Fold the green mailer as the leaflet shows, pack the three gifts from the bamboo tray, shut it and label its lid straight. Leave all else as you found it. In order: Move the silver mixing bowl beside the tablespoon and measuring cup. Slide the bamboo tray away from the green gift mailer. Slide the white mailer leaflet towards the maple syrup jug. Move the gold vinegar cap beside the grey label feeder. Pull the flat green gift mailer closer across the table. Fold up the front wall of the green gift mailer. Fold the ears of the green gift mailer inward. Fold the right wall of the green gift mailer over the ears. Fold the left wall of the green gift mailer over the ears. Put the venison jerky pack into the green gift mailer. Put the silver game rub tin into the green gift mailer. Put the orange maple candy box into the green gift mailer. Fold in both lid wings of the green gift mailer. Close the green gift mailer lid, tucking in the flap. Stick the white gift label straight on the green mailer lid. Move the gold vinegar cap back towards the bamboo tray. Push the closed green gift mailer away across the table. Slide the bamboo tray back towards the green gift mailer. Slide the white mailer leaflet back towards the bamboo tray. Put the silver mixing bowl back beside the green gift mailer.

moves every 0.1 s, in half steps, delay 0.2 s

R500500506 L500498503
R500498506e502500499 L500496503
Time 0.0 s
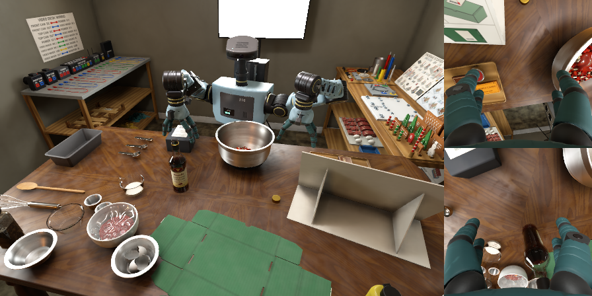C535 R456626457500600500590500457112t519434631i519566631m481566631r481434631e460599528 L572626448500600500410500543112t519566631i519434631m481434631r481566631e622600498

R500490506e502492499 L500488503e499488498
R500478506e502480499 L498476504e499478498
R500464506e500468497 L498462504e499464498
R500450506e502458496 L498450504e499450498
R500438506e511458491 L500438503e496440498
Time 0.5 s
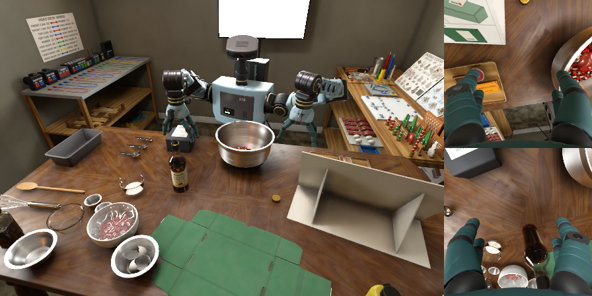C535 R457625457500600500591500457112t519434631i519566631m481566631r481434631e460598528 L572625448500600500410500543112t519566631i519434631m481434631r481566631e622598498

R498428504e523464483 L500426503e494432500
R498426504e521460485 L500424503e494432500
R500428506e515452490 L500426503e494432500
R500434506e505442496 L498432504e496434498
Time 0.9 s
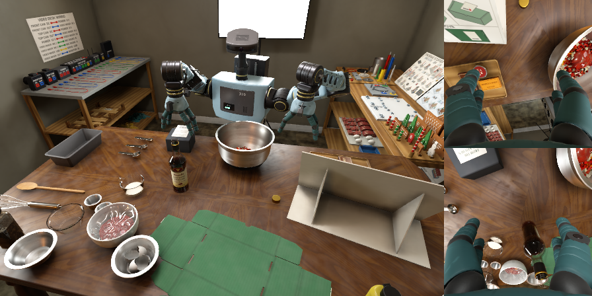C535 R456616457500600500591500458112t519434631i519566631m481566631r481434631e461591527 L572617448500600500410500543112t519566631i519434631m481434631r481566631e622590498

R500436506e500438500 L498434504e497434500
R500438506e498436501 L498436504e499436498
R500434506e500438500 L498432504e496434498
R500434506e500438500 L500432503e496434498
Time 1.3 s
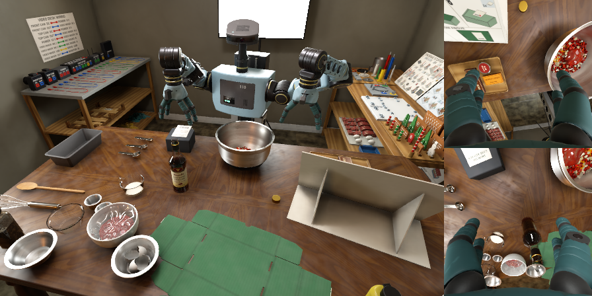C535 R457606457500600500591500458112t519434631i519566631m481566631r481434631e463583526 L572606448500600500410500543112t519566631i519434631m481434631r481566631e622580498

R500434506e500438500 L500432503e496434498
R500436506e498436501 L500436503e497434500
R500434506e500436500 L498434504e497434500
R498434504e500438500 L498434504e497434500
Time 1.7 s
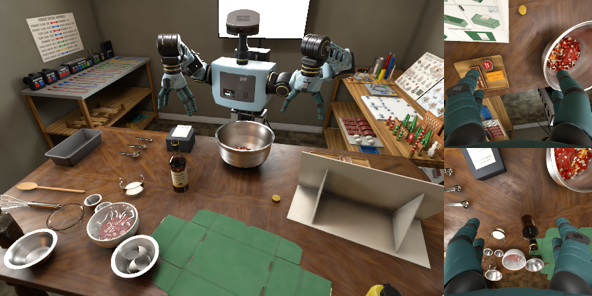C535 R457596457500600500591500457112t519434631i519566631m481566631r481434631e463573526 L572596448500600500410500543112t519566631i519434631m481434631r481566631e622570498

R500434506e500438500 L498432504e496434498
R500434506e500438500 L498432504e496434498
R500436506e498436501 L498434504e497434497
R500436506e497436500 L500434503e499434498
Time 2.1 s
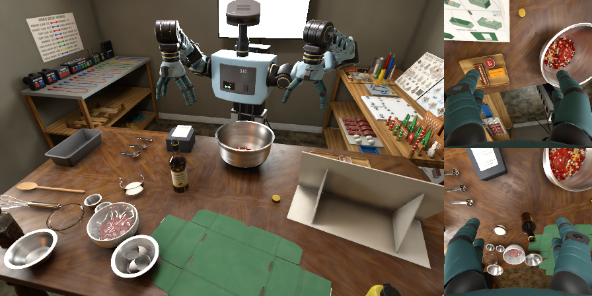C535 R457586457500600500591500457112t519434631i519566631m481566631r481434631e463563526 L572586448500600500410500543112t519566631i519434631m481434631r481566631e622560498

R498440507e493430504 L500438503e499436498
R498448507e479418512 L500446503e502440499
R498460507e479430512 L498458504e502452499
R498474507e485452510 L498472504
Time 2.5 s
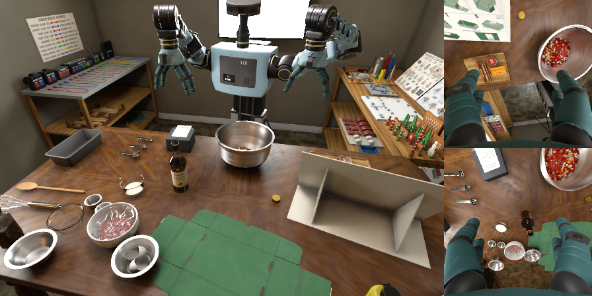C535 R457576456500600500591500458112t519434631i519566631m481566631r481434631e463553526 L572576448500600500410500543112t519566631i519434631m481434631r481566631e622550498

hold
hold
hold
hold
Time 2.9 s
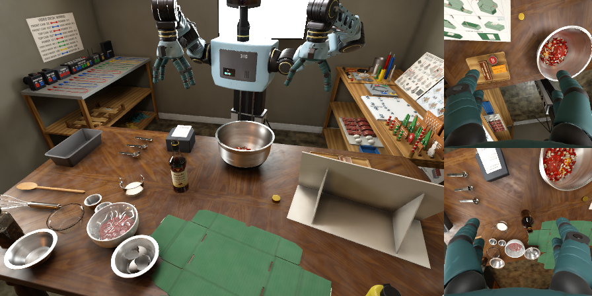C535 R456571457500600500591500457112t519434631i519566631m481566631r481434631e460544528 L572571448500600500410500543112t519566631i519434631m481434631r481566631e622544498

hold
B499500501
B491502509
B477505523
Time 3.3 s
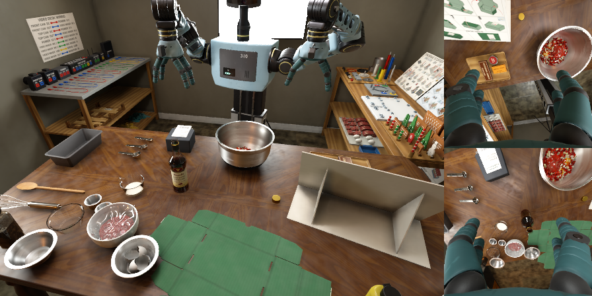C535 R456571456500600500591500457112t519434631i519566631m481566631r481434631e460543528 L572571448500600500410500543112t519566631i519434631m481434631r481566631e622544498

B462509538
B451511550
B446511555
B447511554
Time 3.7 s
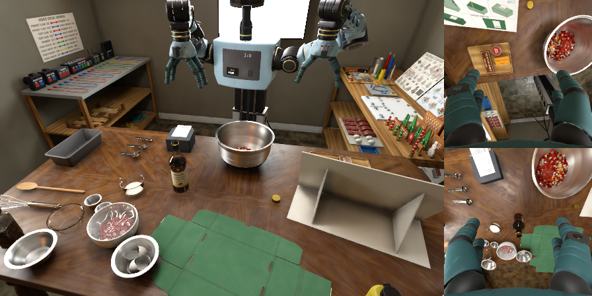C535 R471571458501600501594500465112t519434631i519566631m481566631r481434631e468543531 L587571459500600500406500535112t519566631i519434631m481434631r481566631e633544511

B455509546
B468507533
B484503516
hold
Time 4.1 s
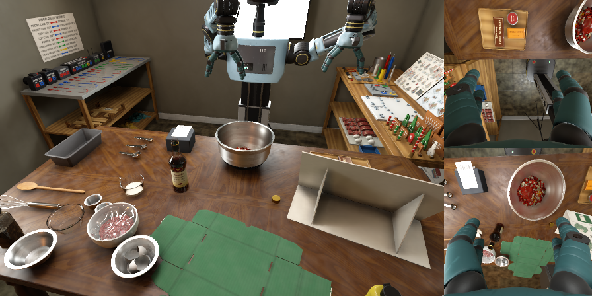C535 R504570472499600499598501479112t519434631i519566631m481566631r481434631e489543540 L619570489499600500402499521112t519566631i519434631m481434631r481566631e654544544

hold
hold
hold
hold
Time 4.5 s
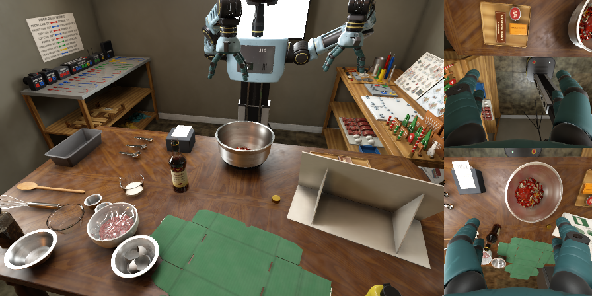C535 R505571471500600500598500480112t519434631i519566631m481566631r481434631e492544542 L619571489500600500402500520112t519566631i519434631m481434631r481566631e657543551

hold
hold
hold
hold
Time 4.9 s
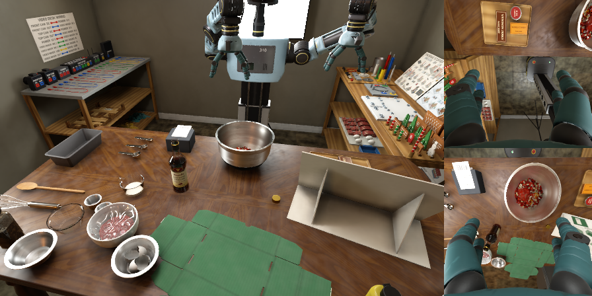C535 R506570472500600500598500480112t519434631i519566631m481566631r481434631e492543542 L621571491499600500402499520112t519566631i519434631m481434631r481566631e657544551

hold
hold
hold
hold
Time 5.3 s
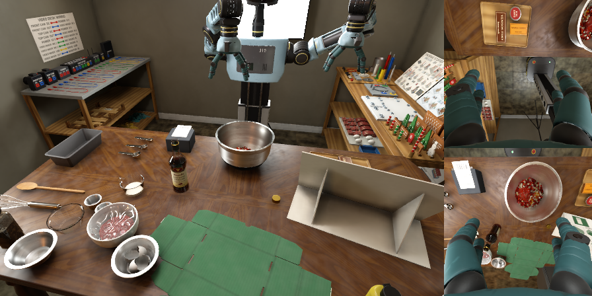C535 R506571471500600500598500480112t519434631i519566631m481566631r481434631e492543542 L620571490500600500402500520112t519566631i519434631m481434631r481566631e657544551

hold
L494500500
L490504495497502497500
L483510489494504492500e490502479
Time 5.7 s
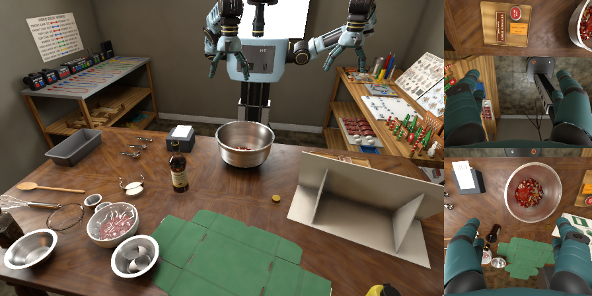C535 R506570472500600500598500480112t519434631i519566631m481566631r481434631e492543542 L620571490500600500402500520112t519566631i519434631m481434631r481566631e657544551

L469520479490506485500e486504470
L455528468485510482500e480510457
L438538458480514480500e475514448
L422546448476518481500e471522438
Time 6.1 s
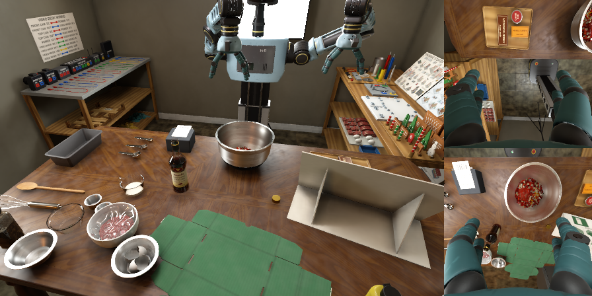C535 R506570472500600500598500480112t519434631i519566631m481566631r481434631e492543542 L618573488504600497403505522112t519566631i519434631m481434631r481566631e656544549

L407554445470524483500e468534431
L388560445467528489500e465546425
L374562449462530495500e464560423
L362562454460530505500e462574424
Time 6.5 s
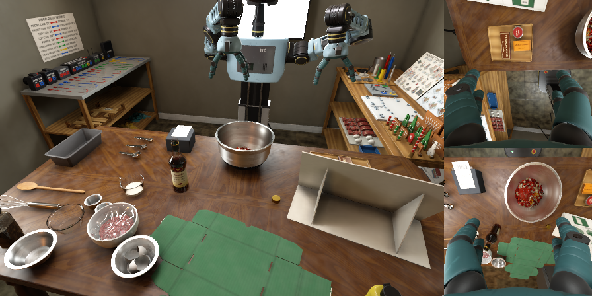C535 R506570471500600500598500480112t519434631i519566631m481566631r481434631e493543542 L607580479514598484406518530112t519566631i519434631m481434631r481566631e652546541

L356558462459530516500e465588430
L358550471459528526500e466600437
L364540478462524535500e470604449
L378528485464518541500e474610459
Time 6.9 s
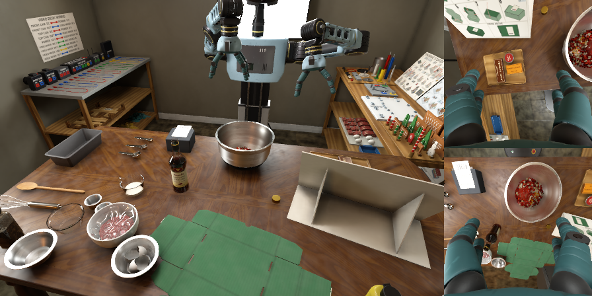C535 R506570471500600500598500480112t519434631i519566631m481566631r481434631e493543542 L586589471509593464411524539112t519566631i519434631m481434631r481566631e646556529

L396518491468512543500e481608471
Re500502497 L414508494471508543500e483604483
L435502494475504542500e486596493
L452496496478500536500e492582499
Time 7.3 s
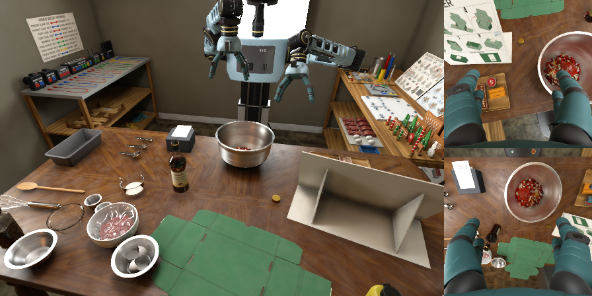C535 R506570471500600500598500480112t519434631i519566631m481566631r481434631e493543542 L567594468488584448412515544112t519566631i519434631m481434631r481566631e642571522

L469494495483498530500e495566504
L481494495490498522500e495548504
L489496499493498514500
hold
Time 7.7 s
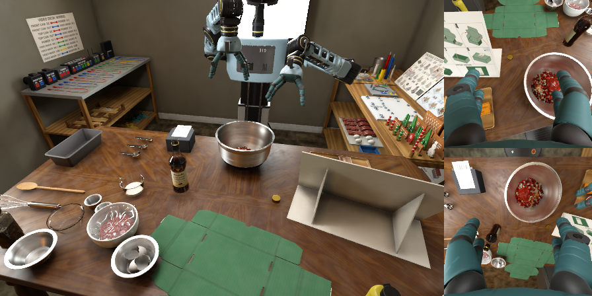C535 R506570471500600500598500480112t519434631i519566631m481566631r481434631e493543542 L560593466473575439410503544112t519566631i519434631m481434631r481566631e640584521

hold
hold
hold
hold
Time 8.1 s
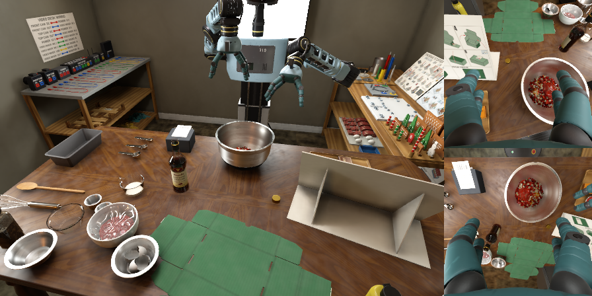C535 R506570471500600500598500480112t519434631i519566631m481566631r481434631e492543542 L559593466470572437410500543112t519566631i519434631m481434631r481566631e640588522

hold
L498498504
L497496505
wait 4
R500502506
R501512502499500496500
R507530496501498489500
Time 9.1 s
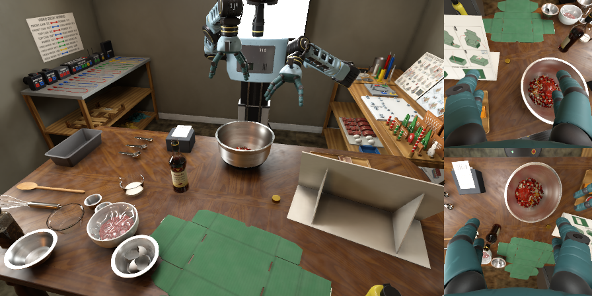C535 R506570471500600500598500480112t519434631i519566631m481566631r481434631e492543542 L559593466470572437410500543112t519566631i519434631m481434631r481566631e640588522

R515554487502496480500
R530580480503496469500
R545600473502496456500e459548477
R562612471500498445500e444558474
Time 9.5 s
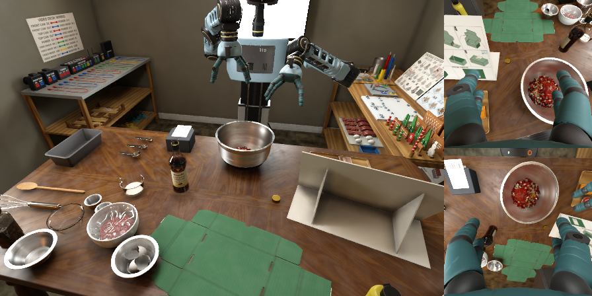C535 R508575470506600501598495481112t519434631i519566631m481566631r481434631e491544542 L559593466470572437410500543112t519566631i519434631m481434631r481566631e640588522

R579612473499502433500e431568474
R596600474497506422500e422582482
R604574475492514410500e410590487
R602534472486524399500e398600494
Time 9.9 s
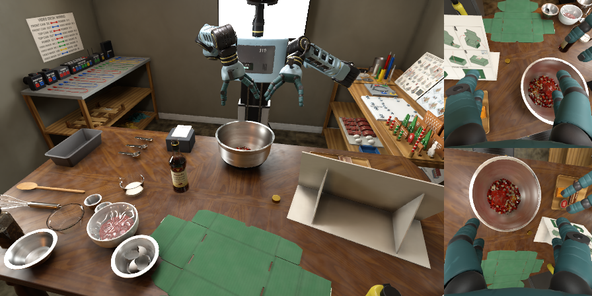C535 R518592465533594502593468482112t519434631i519566631m481566631r481434631e484551538 L559593466470572437410500543112t519566631i519434631m481434631r481566631e640588522

R583484465482536392500e390610509
R545430454479548385500e386618523
R510356453477560373500e386612536 Le496504498
R483274467484566357500e392590546
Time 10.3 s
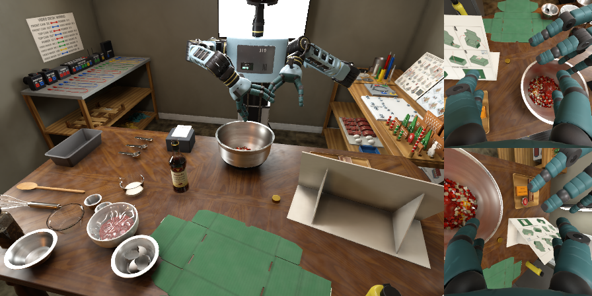C535 R535598460574566491563426476112t519434631i519566631m481566631r481434631e470564537 L559593466470572437410500543112t519566631i519434631m481434631r481566631e640588522

R451214489495568345500e402568554
R411200512514566342500e408548562
R374234530534564348500e417540562
R350294545554558363500
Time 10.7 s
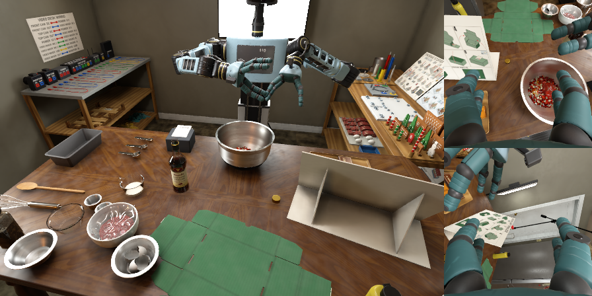C535 R534564454591501460489404473112t519434631i519566631m481566631r481434631e453578543 L559593466470572437410500543112t519566631i519434631m481434631r481566631e640588522

R350370558571550380500e429534571 L500500503
R369454553586544404500e440530566
R397542527597544429500e460528549
R420616504606546452500e479518528
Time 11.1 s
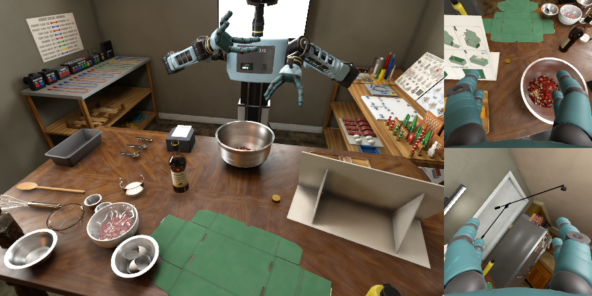C535 R512532459558461429423447466112t519434631i519566631m481566631r481434631e439582553 L559593466470572437410500543112t519566631i519434631m481434631r481566631e639588522

R436660499609546471500e489516517
R442684512609544484500e492510512
R447688537606540492500e493510511
R451678560600536497500e493510511
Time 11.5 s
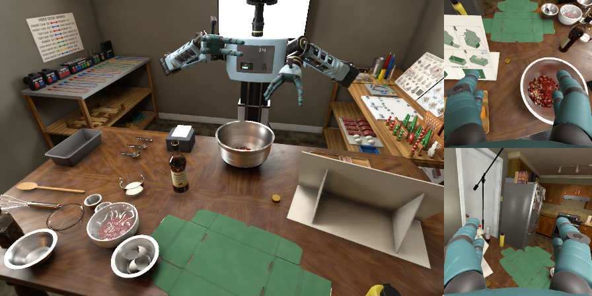C535 R498548459532495405406489469112t519434631i519566631m481566631r481434631e434585560 L559593466470572437410500543112t519566631i519434631m481434631r481566631e640588522

R457660576591530502500e495510510
R463638583582526507500e497506505
R467616582570520509500e498504504
R474592574560516509500e500504500
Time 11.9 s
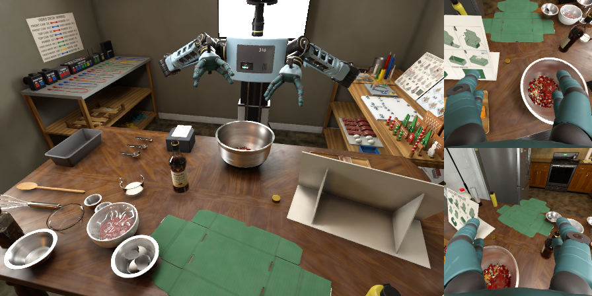C535 R490575467515541410401503485112t519434631i519566631m481566631r481434631e432587562 L559593466470572437410500543112t519566631i519434631m481434631r481566631e640588522

R478568563547512510500
R486546548535508507500
R491526533
hold
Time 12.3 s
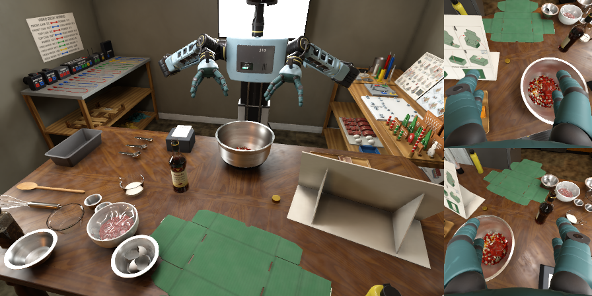C535 R486590478505567426400501494112t519434631i519566631m481566631r481434631e432588564 L559593466470572437410500543112t519566631i519434631m481434631r481566631e640588522

hold
hold
hold
hold
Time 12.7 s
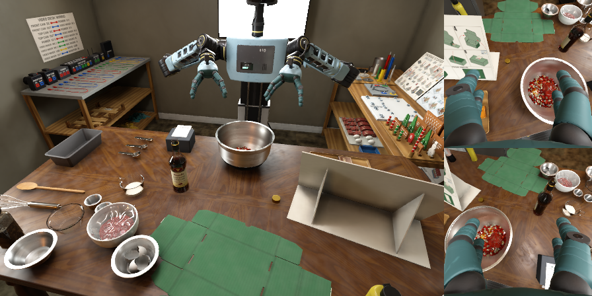C535 R485593481503571430400500495112t519434631i519566631m481566631r481434631e431588564 L559593466470572437410500543112t519566631i519434631m481434631r481566631e639588522

hold
hold
R501498504
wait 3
R510538502510510497500t500506500i500494500m500494500r500506500 L492540506510492502500t500494500i500506500m500506500r500494500
R520580502519518492500t500512500i500488500m500488500r500512500 L484580509520482502500t500488500i500512500m500512500r500488500
R528614502527526488500t500512500i500488500m500488500r500512500 L476616512528476502500t500488500i500512500m500512500r500488500e469536492
R533630501530528486500t500511500i500489500m500489500r500511500 L473630512533472501500t500489500i500511500m500511500r500489500e467540491
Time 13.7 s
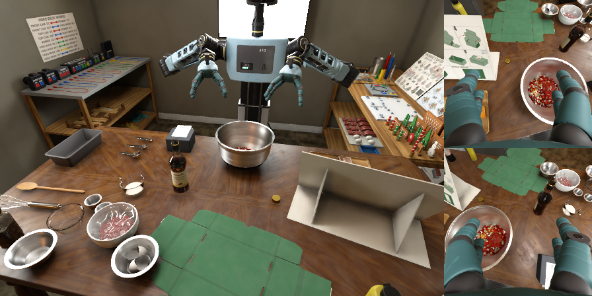C535 R485594481503572431400500496112t519435631i519565631m481565631r481435631e432588563 L558593466470572438409500542112t519565631i519435631m481435631r481565631e639589521

R531632503528528484500t500511500i500489500m500489500r500511500 L475634513531472503500t500489500i500511500m500511500r500489500
R529630504525524487500t500511500i500489500m500489500r500511500 L476630515528474502500t500489500i500511500m500511500r500489500
R525620505519518489500t500511500i500489500m500489500r500511500 L480622514521480500500t500489500i500511500m500511500r500489500
R521610503513512494500t500511500i500489500m500489500r500511500 L483612511514488501500t500489500i500511500m500511500r500489500
